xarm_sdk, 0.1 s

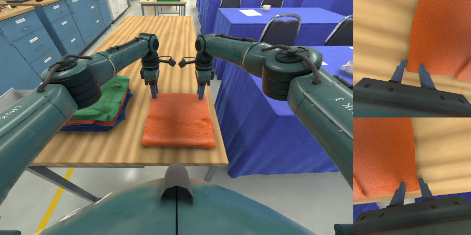R 616 -106 818, -8 -2 -100, 100 1 -8, 35. L 621 98 819, -7 -1 -100, -100 1 7, 36. Base. Head 0 48. Camera 108 0 1223, 67 0 -74, 0 -100 0
right.set_servo_cartesian([615.8, -106.3, 818.3, -175.1, 0.9, 90.4])
right.set_gripper_position(271)
left.set_servo_cartesian([621.2, 98.3, 818.8, 175.7, -0.9, -90.4])
left.set_gripper_position(277)
base.move(0.0, 0.0, 0.0)
head.move(0.0, 48.1)

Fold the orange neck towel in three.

right.set_servo_cartesian([615.8, -106.5, 818.2, -175.1, 0.9, 90.4])
left.set_servo_cartesian([621.1, 98.3, 815.7, 175.7, -0.9, -90.4])
base.move(0.1, 0.0, 0.0)
